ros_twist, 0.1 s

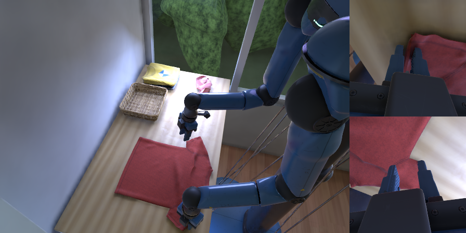R 389 -76 120, 8 7 -99, 68 -73 0, 33. L 265 284 21, -2 7 -100, 91 -42 -5, 16. Base. Camera 256 602 1036, 18 -64 -75, -95 -30 3

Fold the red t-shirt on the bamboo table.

right_twist: {linear: {x: 0.000, y: 0.000, z: 0.000}, angular: {x: 0.00, y: 0.00, z: 0.00}}
right_gripper: {position: 0.033}
left_twist: {linear: {x: -0.031, y: -0.003, z: 0.075}, angular: {x: 0.06, y: 0.17, z: -0.15}}
left_gripper: {position: 0.024}
cmd_vel: {linear: {x: 0.000, y: 0.000}, angular: {z: 0.00}}
